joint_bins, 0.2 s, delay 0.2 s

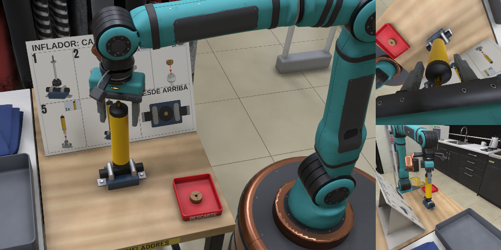R joints -13 2 94 0 84 111, 668 136 995, 0 0 -100, 99 -15 0, 62. Camera 588 946 1742, -7 -73 -69, -100 3 6

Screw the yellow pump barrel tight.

128 129 115 128 141 126 144
